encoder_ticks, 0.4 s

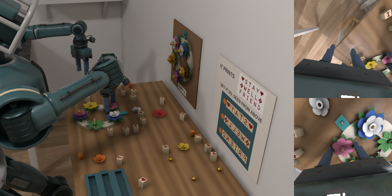R joints 101 -15 -110 64 -70 75 -66, 435 144 29, 0 0 -100, -64 -77 0, 66. L joints 100 80 -92 110 95 -97 50, 389 398 102, -1 0 -100, 34 -94 0, 50. Torso joints 267. Base. Camera 28 -1060 753, 39 79 -48, 90 -43 1
3195,1879,796,2780,1254,2897,1300,66,3187,2959,998,3300,3124,946,2616,50,267,0,0,2048

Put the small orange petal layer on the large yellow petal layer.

3237,1908,825,2806,1273,2930,1290,26,3202,2924,976,3367,3136,964,2697,50,268,0,0,2048
